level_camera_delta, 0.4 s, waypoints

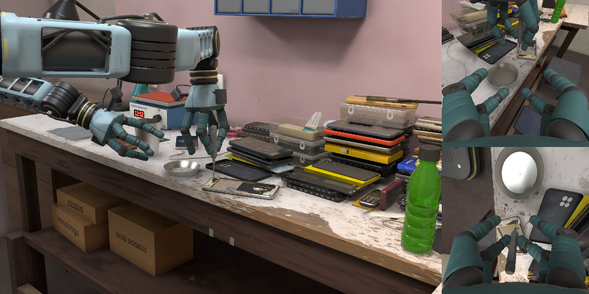R -25 283 1000, 6 99 -13, 59 7 81, 44, tips 19 -30 131, 19 30 131, -19 9 128, -19 -14 131. L -157 292 1024, 89 42 -16, -17 0 -98, 87, tips 19 52 131, 19 -51 131, -19 -18 131, -19 18 131. Camera 1070, 0 27 96, 100 -1 0

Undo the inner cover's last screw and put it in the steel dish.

R497503494500460500501i500500500m500486493r500518492 L500500500500500500499t500500500i500500500m500500499r500500499
